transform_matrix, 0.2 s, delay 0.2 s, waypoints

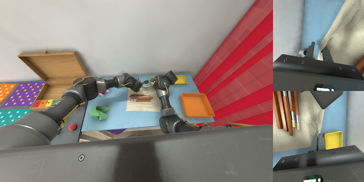R 562 -191 62, 36 29 -89, 91 11 40, 2. L 623 -49 28, 65 -7 -76, -76 1 -65, 26. Base. Head -5 57. Camera 120 -6 689, 54 -5 -84, -9 -100 0
right matrix: -0.217 0.909 0.357 0.562 0.950 0.113 0.291 -0.191 0.224 0.402 -0.888 0.062; gripper: 0.002
left matrix: -0.053 -0.762 0.646 0.623 -0.997 0.008 -0.073 -0.049 0.050 -0.648 -0.760 0.028; gripper: 0.026
base: 0.000 0.000 0.000
head: -0.086 0.995

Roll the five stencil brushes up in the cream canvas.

right matrix: -0.216 0.909 0.357 0.562 0.950 0.112 0.291 -0.191 0.224 0.402 -0.888 0.062
left matrix: -0.053 -0.762 0.645 0.626 -0.997 0.008 -0.073 -0.026 0.050 -0.647 -0.760 0.028; gripper: 0.023
head: -0.083 0.996
